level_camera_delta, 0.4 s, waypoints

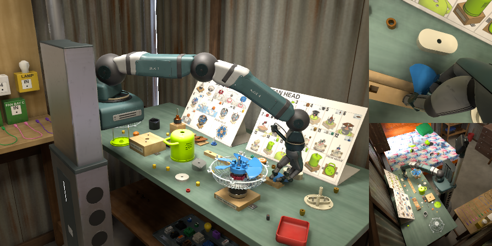R 337 594 1044, -58 80 -18, 76 60 24, 0, tips 43 34 123, 20 42 116, 5 40 64. Base. Camera 615, 0 33 94, 100 0 0

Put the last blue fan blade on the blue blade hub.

R500494500t497503500i500500499m500499500
